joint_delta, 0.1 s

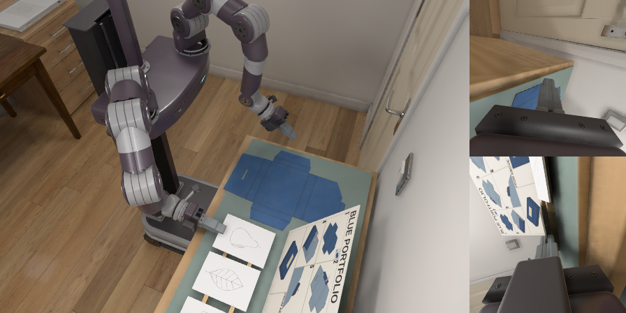R joints 54 81 31 99 -52 -99 65, 386 -336 43, 98 -1 -19, -19 0 -98, 3. L joints -19 43 47 97 17 -59 -88, 489 97 71, 79 -1 -62, 62 -2 79, 0. Torso joints 840. Base. Camera 623 -752 1012, -25 57 -79, 93 37 -2

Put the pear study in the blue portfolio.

R503497502504496502494497 L500499501501500499500500 B500500500
